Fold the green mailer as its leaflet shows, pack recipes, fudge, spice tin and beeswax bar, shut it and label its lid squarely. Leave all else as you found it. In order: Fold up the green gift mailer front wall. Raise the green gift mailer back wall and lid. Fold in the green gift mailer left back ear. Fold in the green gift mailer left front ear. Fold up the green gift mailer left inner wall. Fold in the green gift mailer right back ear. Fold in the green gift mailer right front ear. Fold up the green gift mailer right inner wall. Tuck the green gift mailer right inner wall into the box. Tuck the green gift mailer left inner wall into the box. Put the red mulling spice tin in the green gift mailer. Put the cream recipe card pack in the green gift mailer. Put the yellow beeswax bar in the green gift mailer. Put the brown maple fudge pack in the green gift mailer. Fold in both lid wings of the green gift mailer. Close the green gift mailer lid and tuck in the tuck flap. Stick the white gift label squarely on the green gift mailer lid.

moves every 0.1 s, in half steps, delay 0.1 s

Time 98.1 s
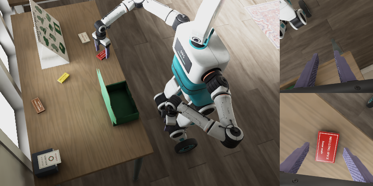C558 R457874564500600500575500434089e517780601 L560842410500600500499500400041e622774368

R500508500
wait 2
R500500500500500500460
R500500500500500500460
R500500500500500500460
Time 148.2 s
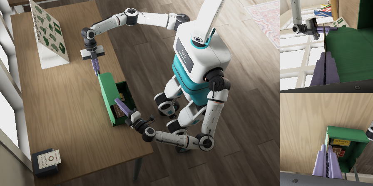C558 R458834489517590460594497534002e505782562 L488816437434503576506600502002e607826382

L493482511524502443500
L493484511522502447528
L493492513516502466500
R507506489
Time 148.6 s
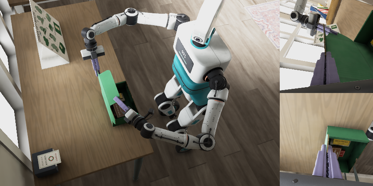C558 R458834489517590460594497534002e505782562 L487812436438517577544589516002e603814376

L498504514504502498500
hold
hold
L503498494500500500500
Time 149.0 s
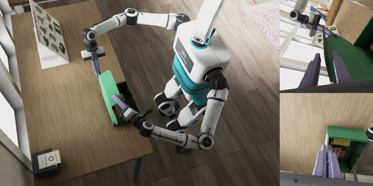C558 R459834487517590461594498535002e505781562 L487812438439517577546587517030e602813376

L530492460e532484484
L556486427498502500503e560478477
L550492432487514512500e531488488
L527506459473530525505e480498504
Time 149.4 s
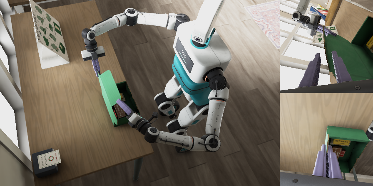C558 R459834487517590461594498535002e505781562 L495810428440518578545588515030e608810374

L513514474465540532500e449498512
L514516478463542532503
L513516476463540532500
L513516474463540532500
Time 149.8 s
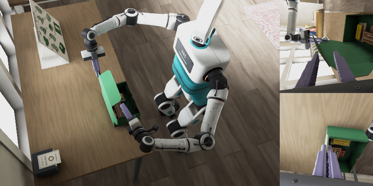C558 R459834487517590460594498535002e505781562 L499812422458526587523596482038e601809375

L511516475463540530500
L507516475463538530505
L505518475465538530500
L503518475465538530500
